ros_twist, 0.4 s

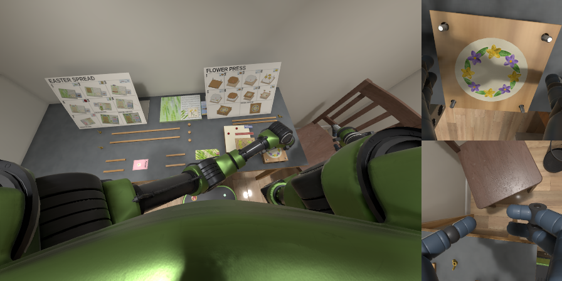R 327 -654 141, 24 -41 -88, -97 -13 -20, 34, tips 0 -26 130, 12 25 130, -12 24 130. L 338 -386 38, 0 0 -100, 2 -100 0, 126, tips 0 79 143, 12 -78 144, -12 -78 144. Base. Camera 92 -9 781, 41 -3 -91, -9 -100 0

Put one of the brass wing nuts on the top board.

right_twist: {linear: {x: 0.000, y: 0.000, z: 0.000}, angular: {x: 0.00, y: 0.00, z: 0.00}}
right_gripper: {position: 0.034}
right_thumb: {thumb_x: 0.000, thumb_y: 0.000, thumb_z: 0.000}
right_index: {index_x: 0.000, index_y: 0.000, index_z: 0.000}
right_middle: {middle_x: 0.000, middle_y: 0.000, middle_z: 0.000}
left_twist: {linear: {x: 0.011, y: 0.043, z: 0.102}, angular: {x: -0.06, y: -0.05, z: 0.03}}
left_gripper: {position: 0.115}
left_thumb: {thumb_x: 0.000, thumb_y: -0.033, thumb_z: 0.006}
left_index: {index_x: 0.000, index_y: 0.033, index_z: 0.006}
left_middle: {middle_x: 0.000, middle_y: 0.036, middle_z: 0.006}
cmd_vel: {linear: {x: 0.000, y: 0.000}, angular: {z: 0.000}}
